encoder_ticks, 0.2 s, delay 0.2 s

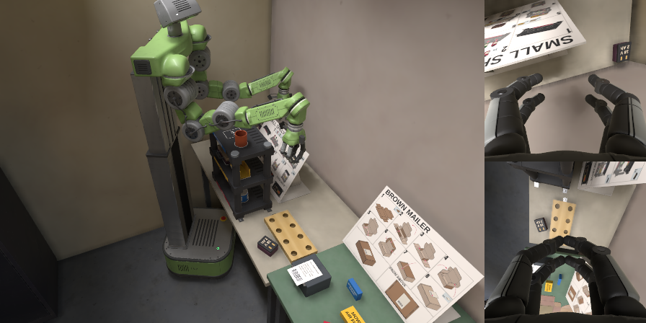R joints 15 18 90 7 66 -155 10, 558 -324 1160, 0 0 -100, 76 65 0, 0, tips 18 -8 146, 18 5 146, -18 6 146, -18 -7 146. L joints 10 -6 74 43 117 144 34, 517 298 1009, -4 9 -100, -22 97 9, 70, tips 19 43 147, 18 -43 146, -18 -43 147, -18 43 146. Torso joints 802. Base. Camera 477 -1442 2022, -9 78 -62, 100 10 -3
2219,2252,3074,2131,2799,287,2167,0,18,-8,146,18,5,146,-18,6,146,-18,-7,146,2163,1977,2885,2534,3381,3689,2429,70,19,43,147,18,-43,146,-18,-43,147,-18,43,146,802,0,0,2048

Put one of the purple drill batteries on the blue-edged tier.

2218,2252,3073,2132,2798,287,2167,0,18,-6,145,18,2,145,-18,3,144,-18,-4,144,2275,1958,2772,2609,3454,3559,2459,71,19,43,147,18,-44,146,-18,-43,147,-18,44,146,802,0,0,2048
